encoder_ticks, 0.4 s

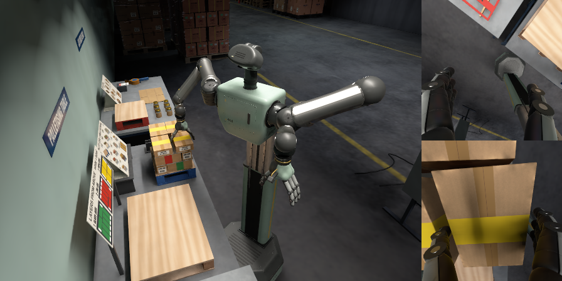R joints 73 134 -124 113 -43 -5 -87, 23 -596 304, 1 0 -100, -87 49 -1, 126, tips 0 -84 140, 23 79 144, 0 79 144, -23 80 143. L joints 3 127 10 140 -66 32 -121, 331 353 610, 0 0 -100, 0 -100 0, 126, tips 0 76 145, 23 -74 147, 0 -74 147, -23 -74 147. Torso joints 920. Base. Camera 1063 703 1364, -60 -58 -55, -68 73 -3
2882,3571,638,3331,1564,1994,1053,126,0,-84,140,23,79,144,0,79,144,-23,80,143,2081,3495,2157,3644,1298,2410,677,126,0,76,145,23,-74,147,0,-74,147,-23,-74,147,920,0,0,2048

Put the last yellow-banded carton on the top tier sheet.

2873,3637,608,3367,1675,1982,996,126,0,-82,142,23,80,144,0,80,143,-23,80,143,2082,3494,2156,3644,1298,2409,676,126,0,76,145,23,-74,147,0,-74,147,-23,-74,147,920,0,0,2048
